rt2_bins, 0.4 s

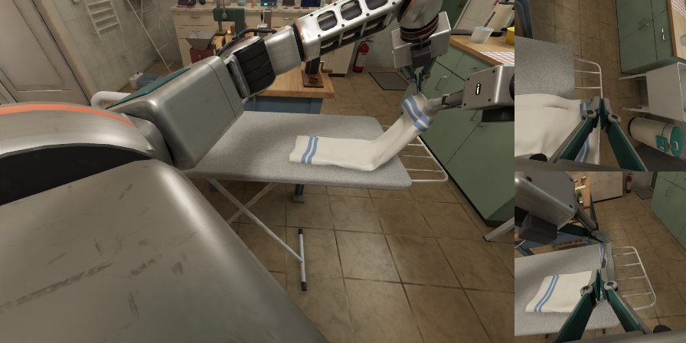R 744 159 1088, 54 61 -59, 75 -66 0, 2. L 834 234 1079, 59 -14 -79, 43 -78 45, 3. Camera 123 63 1329, 46 55 -69, 77 -64 0

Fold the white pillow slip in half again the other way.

0 155 96 94 128 128 124 250 151 101 98 148 131 122 248
